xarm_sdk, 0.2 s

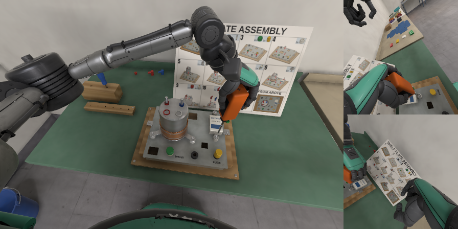R 428 -331 411, 0 0 -100, 94 34 0, 10, tips 18 29 107, 17 65 108, 6 44 74, -10 40 66, -22 39 59. L 398 -117 255, -5 -1 -100, -24 97 0, 37, tips 14 -20 124, 21 -72 125, 5 -71 125, -13 -68 121, -28 -88 110. Base. Head 8 48. Camera 105 10 558, 61 9 -78, 14 -99 -1
right.set_servo_cartesian([428.4, -331.5, 411.0, 179.9, -0.2, 110.1])
right.set_gripper_position(92)
right.move_thumb(17.6, 29.0, 106.6)
right.move_index(17.5, 65.3, 108.3)
right.move_middle(6.3, 43.5, 74.0)
right.move_ring(-10.0, 40.0, 65.9)
right.move_little(-21.7, 39.1, 59.1)
left.set_servo_cartesian([398.1, -117.0, 255.3, -179.9, -3.1, -166.1])
left.set_gripper_position(326)
left.move_thumb(14.2, -19.6, 124.2)
left.move_index(21.4, -71.7, 125.4)
left.move_middle(4.5, -71.1, 125.3)
left.move_ring(-12.8, -67.7, 121.0)
left.move_little(-27.7, -87.9, 109.6)
base.move(0.0, 0.0, 0.0)
head.move(8.1, 48.1)

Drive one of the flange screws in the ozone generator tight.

right.set_servo_cartesian([428.0, -330.9, 411.2, 179.9, -0.2, 110.1])
right.set_gripper_position(93)
right.move_thumb(17.7, 28.6, 106.6)
right.move_index(17.5, 64.6, 108.2)
right.move_middle(6.3, 43.7, 73.8)
right.move_ring(-10.1, 39.8, 65.5)
right.move_little(-21.2, 39.7, 58.6)
left.set_servo_cartesian([398.5, -118.2, 250.0, -179.6, -3.1, -166.4])
left.set_gripper_position(192)
left.move_thumb(15.8, -43.3, 118.2)
left.move_index(21.1, -59.8, 122.6)
left.move_middle(4.2, -64.6, 123.6)
left.move_ring(-11.9, -63.1, 120.1)
left.move_little(-27.8, -89.0, 109.6)
base.move(0.0, -0.1, 0.0)
